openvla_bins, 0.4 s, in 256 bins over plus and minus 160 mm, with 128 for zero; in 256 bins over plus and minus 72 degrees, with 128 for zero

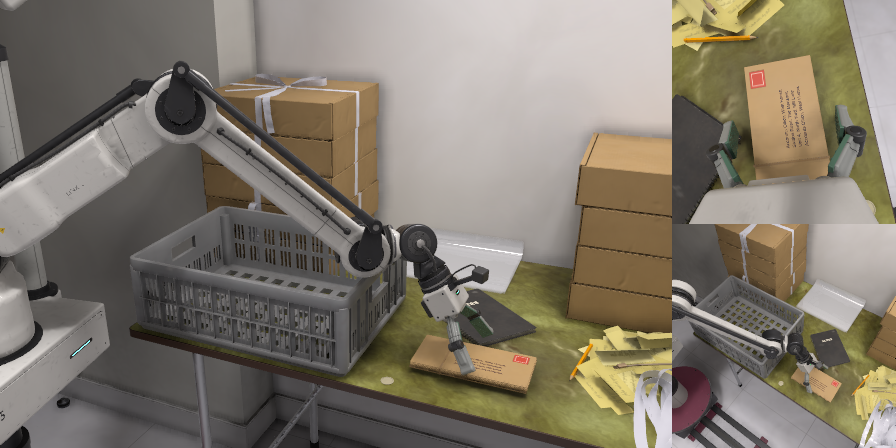R 275 248 1304, 52 85 7, -42 33 -85, 126. Base. Camera 741, -1 -93 -36

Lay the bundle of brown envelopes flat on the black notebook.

129 133 129 128 128 128 255 128 128 128
